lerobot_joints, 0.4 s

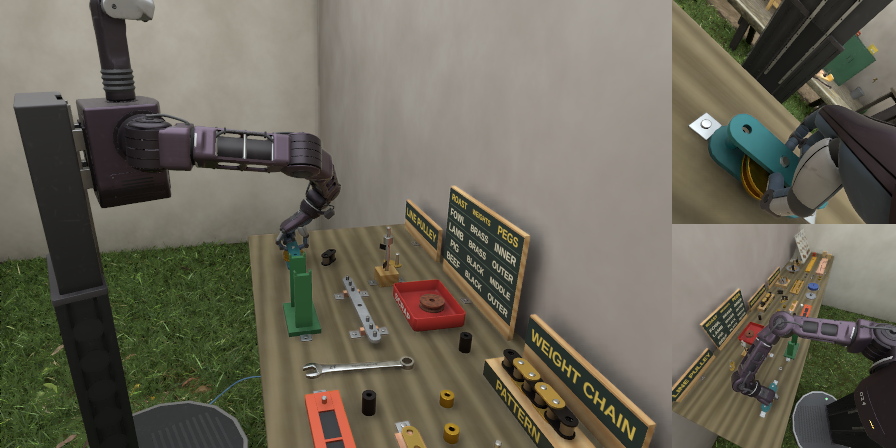R joints 86 23 -122 75 -48 74 54, 421 -83 31, -2 2 -100, -95 32 2, 16, tips 15 19 91, 14 57 92, 5 37 53, -9 35 47, -18 35 43. Torso joints 726. Base. Camera -107 -1163 593, 49 79 -37, 85 -53 0
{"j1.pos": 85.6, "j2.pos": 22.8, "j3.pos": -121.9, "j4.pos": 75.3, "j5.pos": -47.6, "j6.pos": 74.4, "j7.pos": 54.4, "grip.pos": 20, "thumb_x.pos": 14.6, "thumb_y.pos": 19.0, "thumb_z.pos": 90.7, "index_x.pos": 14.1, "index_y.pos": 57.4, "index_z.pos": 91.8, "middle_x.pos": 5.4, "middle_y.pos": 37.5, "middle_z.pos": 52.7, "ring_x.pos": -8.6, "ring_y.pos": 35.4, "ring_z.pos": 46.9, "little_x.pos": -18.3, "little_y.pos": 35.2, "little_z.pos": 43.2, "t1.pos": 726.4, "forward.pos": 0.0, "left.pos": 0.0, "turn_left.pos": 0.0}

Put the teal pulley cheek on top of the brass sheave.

{"j1.pos": 84.5, "j2.pos": 22.2, "j3.pos": -122.0, "j4.pos": 74.0, "j5.pos": -47.9, "j6.pos": 74.1, "j7.pos": 53.7, "grip.pos": 1, "thumb_x.pos": 13.5, "thumb_y.pos": 31.0, "thumb_z.pos": 86.7, "index_x.pos": 16.6, "index_y.pos": 42.3, "index_z.pos": 84.7, "middle_x.pos": 5.4, "middle_y.pos": 37.0, "middle_z.pos": 53.3, "ring_x.pos": -8.6, "ring_y.pos": 36.4, "ring_z.pos": 46.9, "little_x.pos": -17.9, "little_y.pos": 34.8, "little_z.pos": 43.5, "t1.pos": 726.4, "forward.pos": 0.1, "left.pos": -0.3, "turn_left.pos": 0.0}
